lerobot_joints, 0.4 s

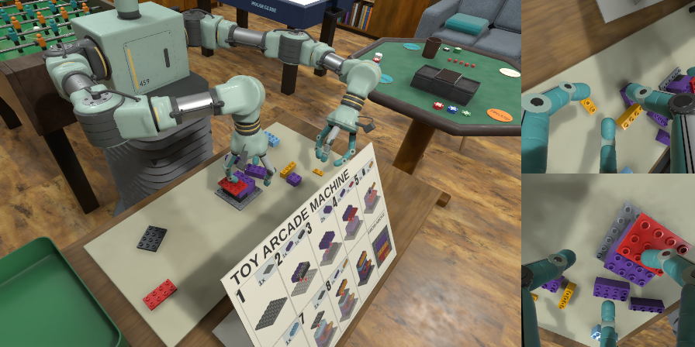R joints 97 18 -89 80 -119 107 26, 567 -46 81, 5 9 -99, -100 -3 -5, 80, tips 0 -48 146, 42 24 146, -41 24 147. L joints 90 25 -83 43 -90 95 -96, 678 147 82, 7 -60 -80, 9 -79 60, 46, tips 0 31 146, 27 -16 147, -27 -15 146. Torso joints 246. Base. Camera 957 -500 656, -45 56 -69, 75 66 5
{"right_j1.pos": 96.6, "right_j2.pos": 17.6, "right_j3.pos": -88.6, "right_j4.pos": 79.6, "right_j5.pos": -119.1, "right_j6.pos": 107.4, "right_j7.pos": 26.2, "right_grip.pos": 56, "right_thumb_x.pos": 0.0, "right_thumb_y.pos": -47.9, "right_thumb_z.pos": 146.4, "right_index_x.pos": 42.0, "right_index_y.pos": 24.3, "right_index_z.pos": 145.5, "right_middle_x.pos": -40.9, "right_middle_y.pos": 23.8, "right_middle_z.pos": 146.6, "left_j1.pos": 90.0, "left_j2.pos": 24.9, "left_j3.pos": -83.3, "left_j4.pos": 42.7, "left_j5.pos": -89.5, "left_j6.pos": 94.8, "left_j7.pos": -96.2, "left_grip.pos": 32, "left_thumb_x.pos": 0.0, "left_thumb_y.pos": 30.8, "left_thumb_z.pos": 146.2, "left_index_x.pos": 26.8, "left_index_y.pos": -15.5, "left_index_z.pos": 146.5, "left_middle_x.pos": -26.9, "left_middle_y.pos": -15.3, "left_middle_z.pos": 146.3, "t1.pos": 246.1, "forward.pos": 0.0, "left.pos": 0.0, "turn_left.pos": 0.0}

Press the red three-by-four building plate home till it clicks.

{"right_j1.pos": 93.8, "right_j2.pos": 16.8, "right_j3.pos": -89.0, "right_j4.pos": 78.4, "right_j5.pos": -120.0, "right_j6.pos": 104.7, "right_j7.pos": 26.8, "right_grip.pos": 56, "right_thumb_x.pos": 0.0, "right_thumb_y.pos": -48.1, "right_thumb_z.pos": 146.4, "right_index_x.pos": 41.5, "right_index_y.pos": 24.1, "right_index_z.pos": 146.7, "right_middle_x.pos": -41.3, "right_middle_y.pos": 23.9, "right_middle_z.pos": 146.6, "left_j1.pos": 90.0, "left_j2.pos": 23.9, "left_j3.pos": -83.6, "left_j4.pos": 40.3, "left_j5.pos": -89.4, "left_j6.pos": 95.6, "left_j7.pos": -97.7, "left_grip.pos": 32, "left_thumb_x.pos": 0.0, "left_thumb_y.pos": 30.5, "left_thumb_z.pos": 146.5, "left_index_x.pos": 26.7, "left_index_y.pos": -15.4, "left_index_z.pos": 146.6, "left_middle_x.pos": -26.5, "left_middle_y.pos": -15.7, "left_middle_z.pos": 146.4, "t1.pos": 245.5, "forward.pos": 0.2, "left.pos": -0.1, "turn_left.pos": 0.0}
